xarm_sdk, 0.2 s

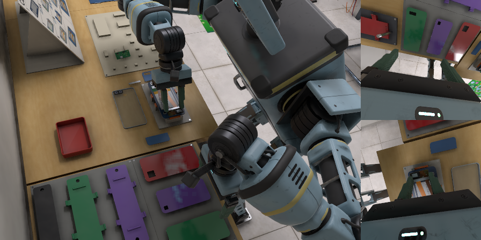R 352 -18 45, 1 41 -91, 100 0 1, 40. L 392 327 152, 0 0 -100, 0 -100 0, 110. Base. Camera 654 612 867, -29 -55 -79, -93 35 9
right.set_servo_cartesian([352.2, -17.9, 45.2, 179.4, -24.4, 90.2])
right.set_gripper_position(311)
left.set_servo_cartesian([391.7, 326.8, 152.0, 180.0, 0.0, 0.0])
left.set_gripper_position(850)
base.move(0.0, 0.0, 0.0)

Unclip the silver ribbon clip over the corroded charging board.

right.set_servo_cartesian([353.7, -18.0, 48.6, 179.5, -24.3, 90.2])
right.set_gripper_position(272)
left.set_servo_cartesian([391.5, 326.8, 152.1, 180.0, 0.0, 0.0])
base.move(0.1, 0.0, 0.0)
